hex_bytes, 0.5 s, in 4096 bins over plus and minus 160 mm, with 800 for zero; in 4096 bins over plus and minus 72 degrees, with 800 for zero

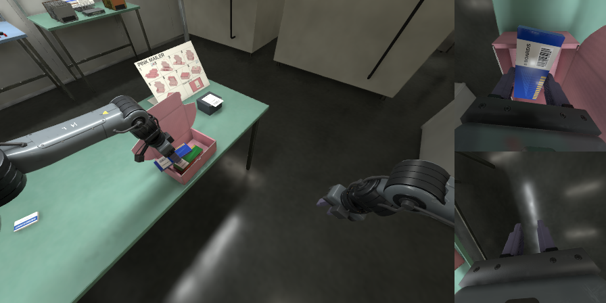R 333 568 208, -4 97 23, 74 19 -65, 30. L -231 585 436, 19 97 17, -69 1 72, 57. Base. Head 8 52. Camera 712, 0 79 61, 100 0 0

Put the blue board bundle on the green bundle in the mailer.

800800800800800800AF65A48B8B5D7BB7FB6E6742800800800800800
